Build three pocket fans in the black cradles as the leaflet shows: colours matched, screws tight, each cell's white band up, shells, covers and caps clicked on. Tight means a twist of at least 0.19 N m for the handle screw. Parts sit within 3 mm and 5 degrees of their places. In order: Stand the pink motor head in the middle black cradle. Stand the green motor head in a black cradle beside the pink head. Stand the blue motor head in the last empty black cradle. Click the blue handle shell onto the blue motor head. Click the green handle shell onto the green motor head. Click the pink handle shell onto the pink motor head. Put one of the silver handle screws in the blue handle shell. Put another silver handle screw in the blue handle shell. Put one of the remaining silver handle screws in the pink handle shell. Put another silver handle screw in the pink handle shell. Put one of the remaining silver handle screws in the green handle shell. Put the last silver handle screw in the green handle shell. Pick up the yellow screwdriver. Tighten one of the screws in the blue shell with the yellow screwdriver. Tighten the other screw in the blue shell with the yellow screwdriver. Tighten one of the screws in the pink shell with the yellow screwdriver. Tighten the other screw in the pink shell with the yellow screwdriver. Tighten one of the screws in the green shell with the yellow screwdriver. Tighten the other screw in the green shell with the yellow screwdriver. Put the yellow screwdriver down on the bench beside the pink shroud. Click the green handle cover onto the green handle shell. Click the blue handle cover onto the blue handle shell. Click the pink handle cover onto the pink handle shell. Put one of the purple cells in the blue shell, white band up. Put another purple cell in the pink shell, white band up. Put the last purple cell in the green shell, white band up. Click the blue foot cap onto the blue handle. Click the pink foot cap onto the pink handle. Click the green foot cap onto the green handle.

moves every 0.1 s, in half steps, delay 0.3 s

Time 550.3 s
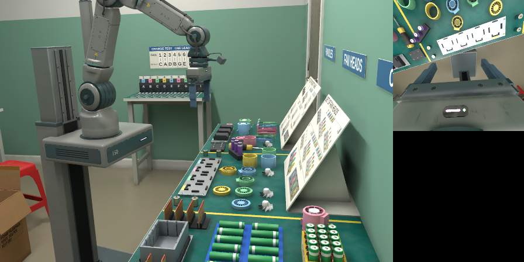C514 R503555583499600500460500408110e429456606

hold
R500494500
R500480500e500482500
R500464500e500464500
R500452500e500454500
R500450500e498456500
R500452500e498456500
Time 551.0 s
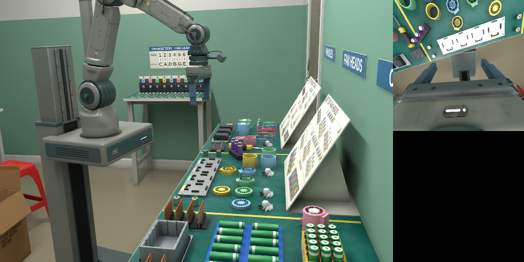C514 R503551583499600500460500408110e428452606

R500466500e504458499
R500484500e506472499
hold
hold
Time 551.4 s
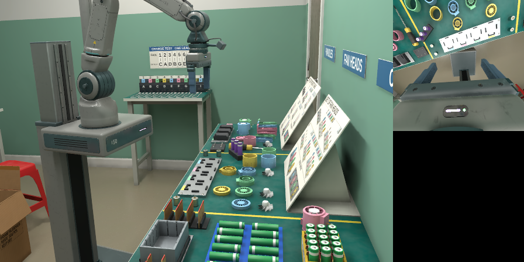C514 R503542583499600500460500408110e428443606

hold
hold
hold
B501500503
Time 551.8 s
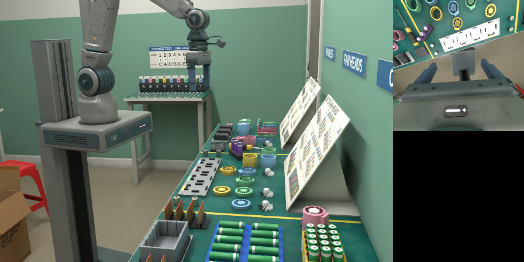C514 R503541583499600500460500408110e429442606

B502500508
B504500515
B505500522
B507500528
B509500534
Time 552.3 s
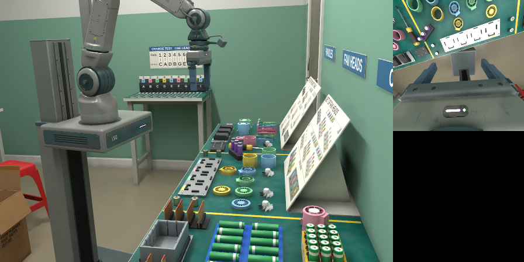C514 R504541585499600500461500408110e430442606

R500500502 B510500540
B511501546
B513501551
B515501555
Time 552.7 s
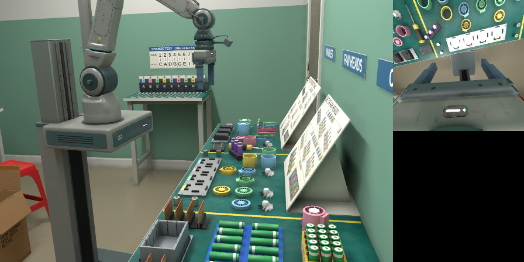C514 R511541595499600500470500405110e434442609

B516501559
B517501565
B518501570
B519501573
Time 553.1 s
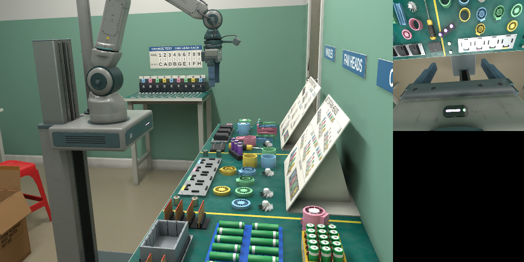C514 R519541612499600500486500401110e441442614

B520502577
B520502580
R500500502 B521502583
B522502583
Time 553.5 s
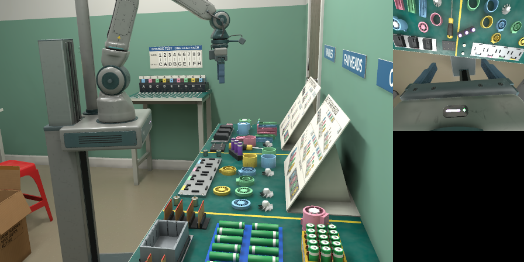C514 R526541637499600500507500400110e449442622

B523502586
B523502588
B523502589
B523502589
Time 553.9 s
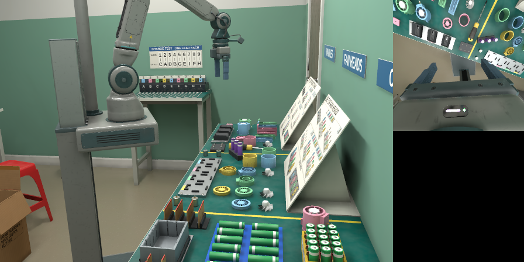C514 R527541667500600499531500405110e456442634

B523502588
B522502588
B522502587
B522502586
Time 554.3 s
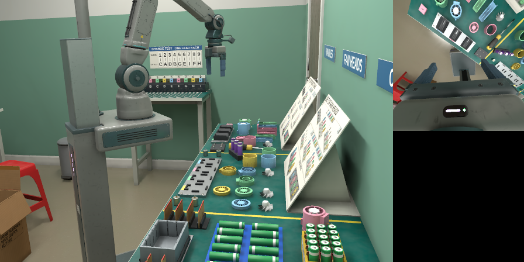C514 R520541698500600499554500416110e460442648

B522502583
B521502581
B520502578
B520502575
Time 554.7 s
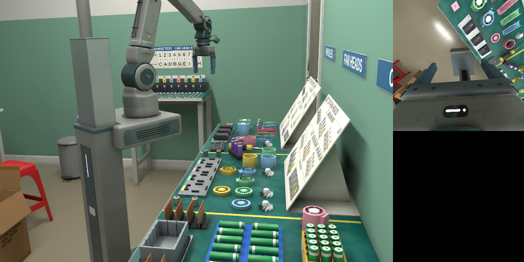C514 R506541725500600499573500432110e460442662

B519502572
B518502568
B516502563
R500498498 B515502558
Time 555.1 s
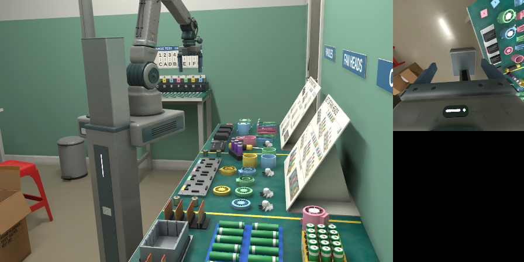C514 R488541746500600499587500450110e458442674

B514502553
B513502548
B511501543
B509501537
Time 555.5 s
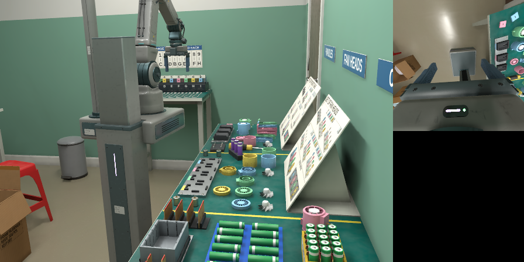C514 R471541759500600499594500466110e454442683

R502500500 B508501532
B506501527
B505501520
B503501514
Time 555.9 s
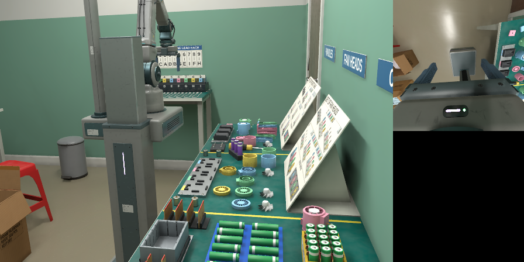C514 R459541766500600499597499477110e450442688

R502500498 B502501508
hold
hold
B500500500
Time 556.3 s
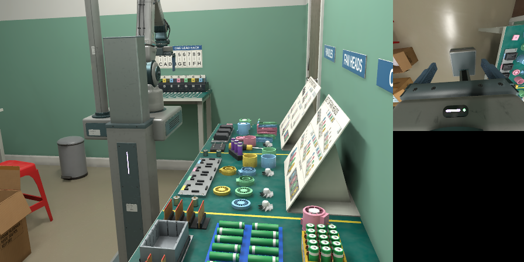C514 R455541768500600499598499481110e449442690

B498500500
B493500500
B486500500
B478500502
B470500505
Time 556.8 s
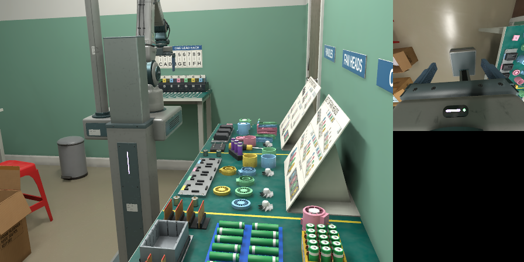C514 R455542768500600499598500481110e449442689

B463499507
B457499507
B451499506
B446499504
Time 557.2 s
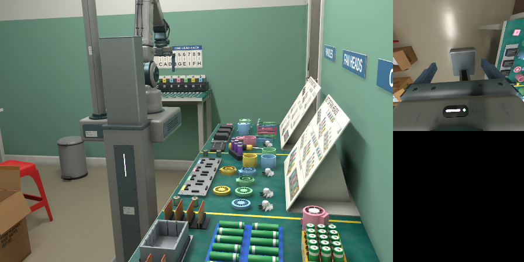C514 R454541758500600499598500480110e447442678

B441499504
B436499503
B432499502
B429499501
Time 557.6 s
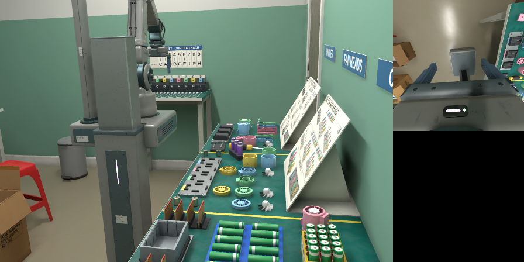C514 R449541737500600499598500481110e442442656

B427499501
B426499500
B425499499
B425499499
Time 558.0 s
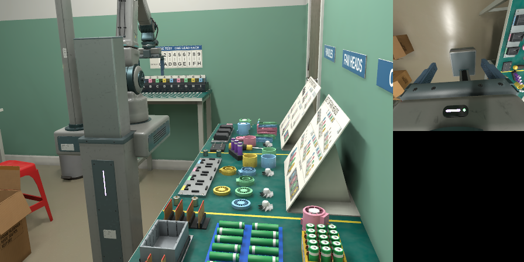C514 R443541709500600499598500481110e436442628

B425499498
B427499498
B429499497
B432499498
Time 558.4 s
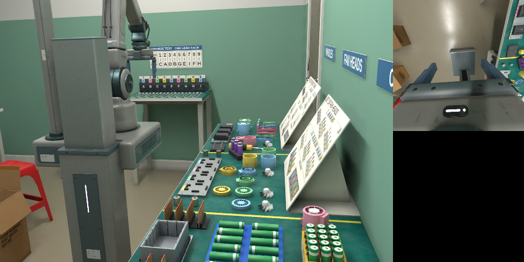C514 R436541678500600499598500481110e430442597

B436500497
B440500497
B445500498
B451500500
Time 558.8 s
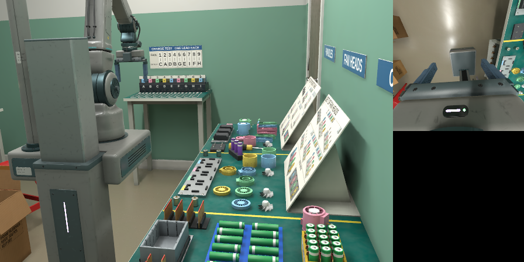C514 R430541649500600499598500481110e424442569

B457500500
B463500500
B470500500
B477500500
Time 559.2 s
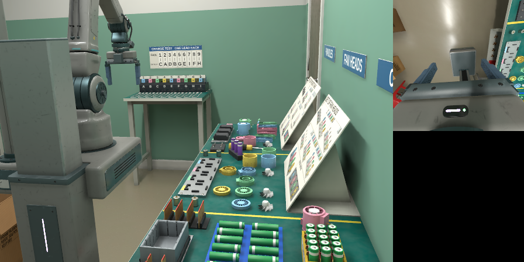C514 R426541627500600500598500481110e420442548

B484500500
B492500500
hold
hold
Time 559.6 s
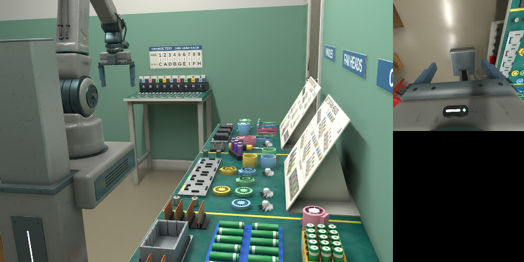C514 R424541616500600499598500481110e418442538

B501500500
B508500500
B522500500
B537500501
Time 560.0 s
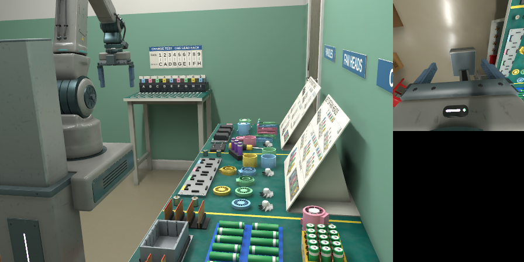C514 R424541615500600499598500481110e418442537

B549500501
B557500501
B562500501
B561500501
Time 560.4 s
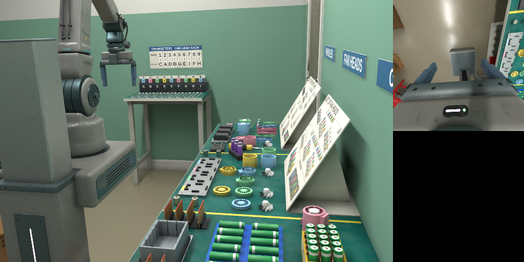C514 R426541625500600499598500480110e421442551

B557500500
B548500500
B536500500
B521500500
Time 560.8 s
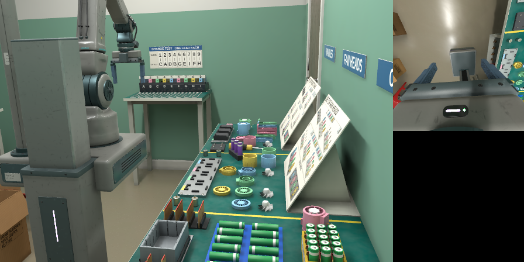C514 R431542650500600499598500481110e426442575

B508500499
B500500492
B499500480
R502500500 B499500465
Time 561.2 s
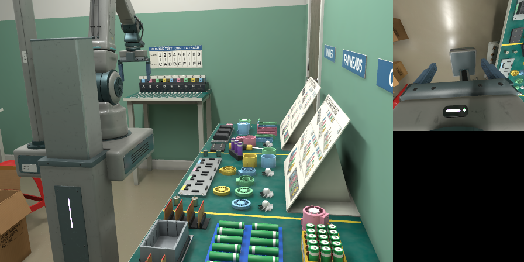C514 R434542663500600499598500481110e428442586

B500500453
B500500444
R502500500 B500500437
B500500430
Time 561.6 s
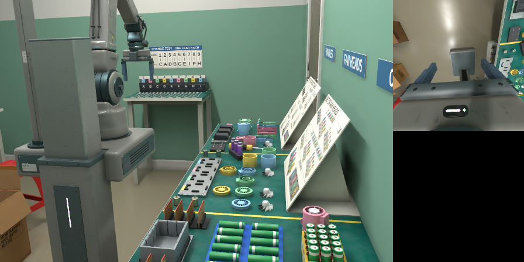C514 R442541662500600499597499474110e431442584

R502500500 B500500424
B500500420
B500500418
B500500417
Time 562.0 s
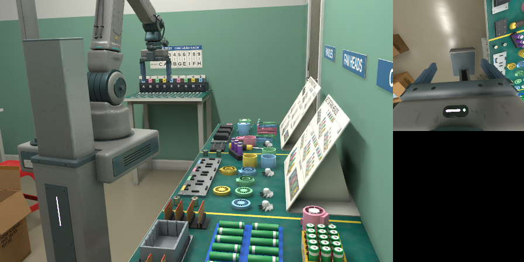C514 R463541656500600499590499457110e439442581

B500500419
B500500422
B500500428
B500500435
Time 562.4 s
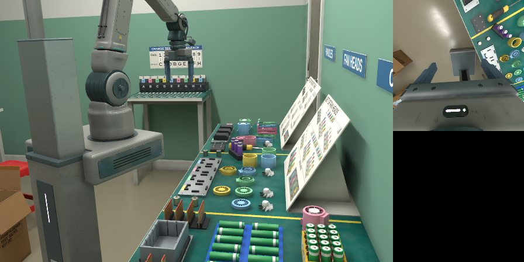C514 R488541642500600499578500437110e448442576

B500500444
B500500453
B500500464
R498500500 B500500476
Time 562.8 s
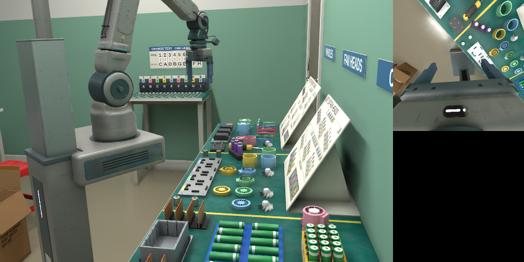C514 R507541627500600499563500423110e453442570

B500500489
R498500502
hold
hold
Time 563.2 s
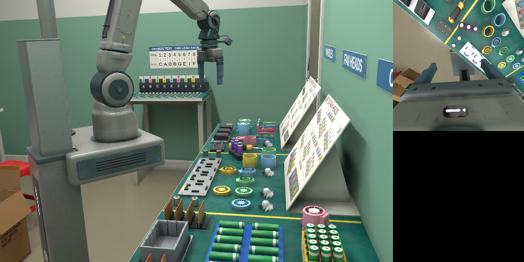C514 R514541618500600499556500417110e455442568

hold
R509492475500502500460
R521486447500506500500
R532488415500510500500
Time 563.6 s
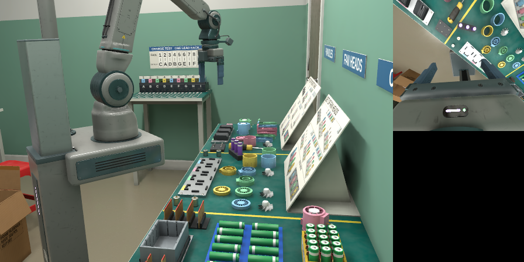C514 R514541618500600499556500417110e455442568

R538496398500514502500
R543500387500516502500
R546500382500518500500
R546500382500520500500
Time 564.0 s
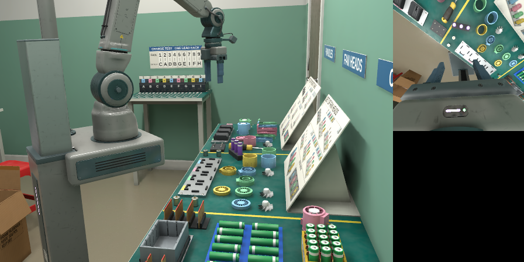C514 R519540606500600499551500414070e453441563

R544500383500522500500
R544500383500524502500
R544500385500524502500
R545500387500526500500
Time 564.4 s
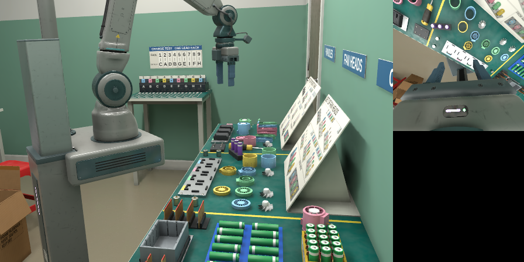C514 R528539582499600501539501408070e454440558

R545500387500526500500
R544500385500526502500
R544500385500526502500
R545500387498528500500
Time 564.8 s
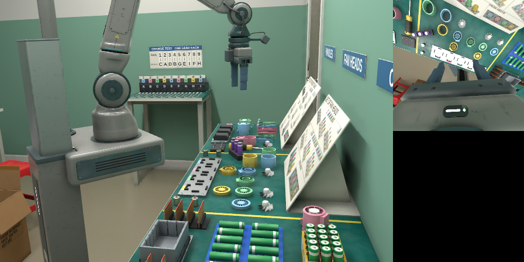C514 R538539558498600501522502402070e461442555

R543500387498528500500
R543500387500528502500
R543500387500528502500
R543500387500528500500
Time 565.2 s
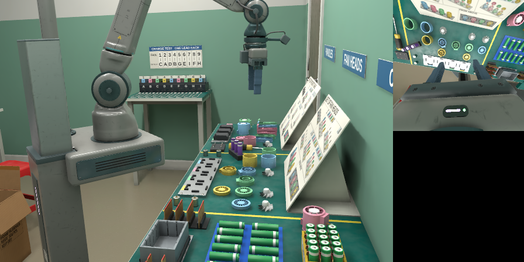C514 R547539534497600502502502400070e471446551

R543500387498528500500
R543502387500528502500
R545502387500528502500
R544502385500528500500
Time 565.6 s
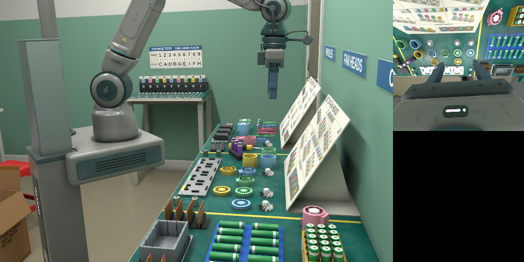C514 R556539510496600503482502402070e484453543

R543506387498526500500
R541524391498526502500
R538544400500524502500
R531574419500524500500
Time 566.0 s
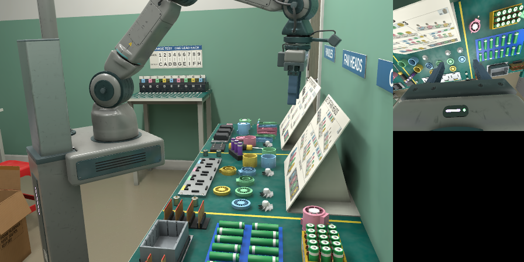C514 R565540486496600504462502407070e497466530

R522598442498524500500
R512616470498522500500
R507624491500520500500
R500622500500518500500
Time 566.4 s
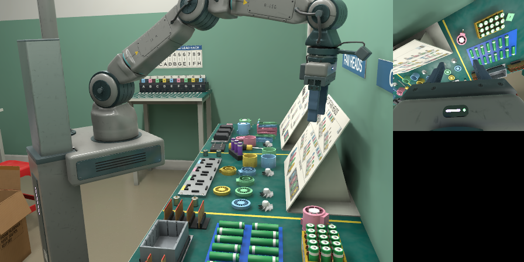C514 R572551467495600505446501416070e507484518

R500616502498516500500
R500604502498512500500
R500592502500510500500
R498574500500506500500
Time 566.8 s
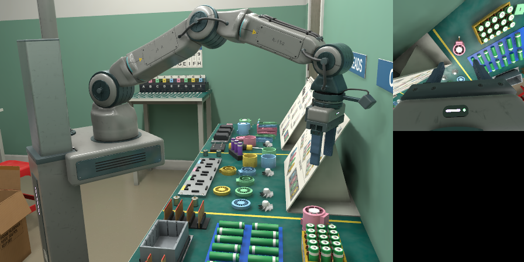C514 R573576465494600505435500424070e512494516

R498556500
R498530500
R500510500
hold
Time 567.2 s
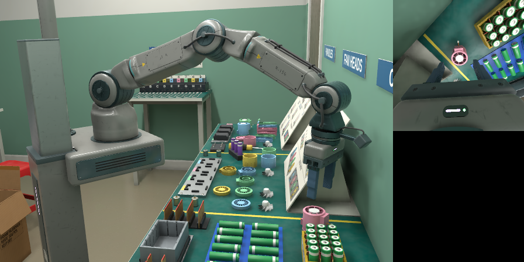C514 R573594465494600505430500428070e515501514

hold
R494522503
R491546505
R491562505
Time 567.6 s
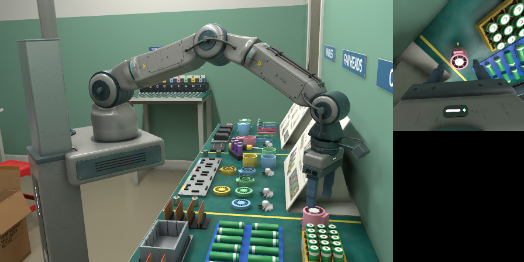C514 R573597465494600505430500428070e515502514

R494560503
R494552503
R496538503
R498520502
